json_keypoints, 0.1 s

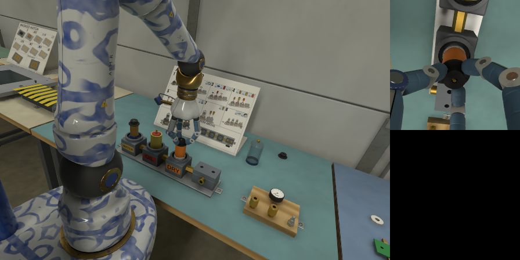R 377 -17 137, 0 1 -100, 94 -34 0, 24, tips 0 -18 145, 20 6 146, -16 14 146. Base. Camera -152 -301 510, 80 36 -48, 47 -87 13
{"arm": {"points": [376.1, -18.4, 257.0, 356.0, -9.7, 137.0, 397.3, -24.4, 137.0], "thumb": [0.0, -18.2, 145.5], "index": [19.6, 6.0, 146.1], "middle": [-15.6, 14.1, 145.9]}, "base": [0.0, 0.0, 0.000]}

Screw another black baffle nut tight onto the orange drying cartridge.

{"arm": {"points": [376.0, -18.7, 254.5, 351.9, -8.8, 134.6, 400.1, -26.2, 134.4], "thumb": [0.0, -25.2, 146.5], "index": [22.6, 11.0, 146.1], "middle": [-20.6, 13.1, 145.9]}, "base": [0.0, -0.2, 0.000]}
